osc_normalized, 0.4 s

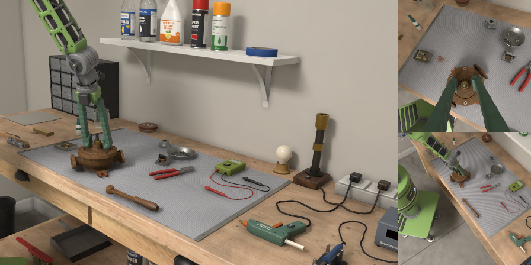R 563 234 99, 8 34 -94, 97 -23 0, 48. Camera 756 -1140 549, 12 95 -28, 99 -11 5

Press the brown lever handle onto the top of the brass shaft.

[0.016, -0.112, 0.232, -0.050, -0.054, 0.085, 0.32]
